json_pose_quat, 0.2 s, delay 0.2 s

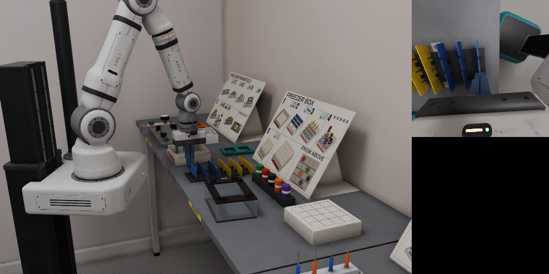R 321 202 902, -1 0 -100, -91 -42 1, 1. Base. Camera 554 -1178 1410, -12 95 -28, 99 12 -3
{"arm": {"position": [0.321, 0.202, 0.902], "rotation": [0.003, 0.842, -0.540, -0.002], "gripper": 0.001}, "base": [0.000, 0.000, 0.000]}

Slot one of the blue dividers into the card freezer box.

{"arm": {"position": [0.300, 0.256, 0.953], "gripper": 0.000}}
